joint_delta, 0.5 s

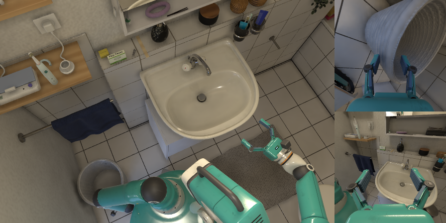R joints 5 -12 132 79 62 55, 384 -83 1153, 41 91 -7, 91 -41 6, 96. L joints 111 103 84 -29 -58 79, -21 462 293, 14 52 -84, 22 81 54, 54. Torso joints 447. Camera -1 115 2135, 33 12 -94, 35 -94 0

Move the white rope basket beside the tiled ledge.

R500500500500500500500 L495508482503508506461
